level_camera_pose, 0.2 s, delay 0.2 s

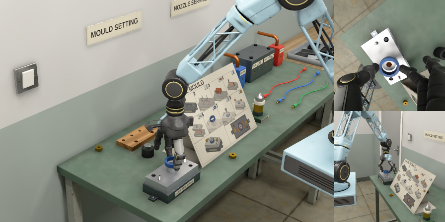R 42 910 1443, -1 100 1, -30 -1 95, 52, tips 0 -39 176, 30 95 176, 0 36 178, -30 95 176. Base. Camera 1023, 1 45 89, 100 -2 0
R510727611499600501470499595052t500500500i500500500m500500500r500500500 B500500500

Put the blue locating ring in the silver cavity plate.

R510728611499600500470500595037t500511498m500484497r500500499
